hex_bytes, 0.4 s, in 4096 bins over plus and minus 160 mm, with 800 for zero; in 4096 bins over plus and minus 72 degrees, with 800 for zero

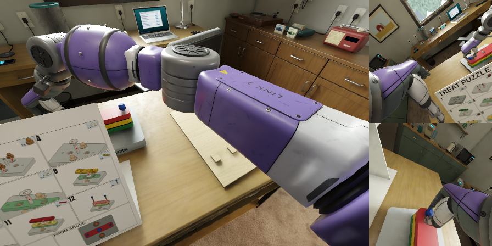R -374 320 318, -1 100 0, -100 -1 2, 9, tips 15 29 124, 15 62 125, 7 45 63, -10 43 56. L -512 92 44, 0 100 0, 46 0 -89, 96, tips 15 12 123, 21 -106 124, 4 -106 125, -13 -107 122. Base. Head -27 45. Camera 439, 0 71 70, 100 0 0

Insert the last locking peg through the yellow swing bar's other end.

7F17F3760800800800DA17FE7B58037FD83C806800800800800800800800800800800800800000800800800800800800800800800800800800800800800800800
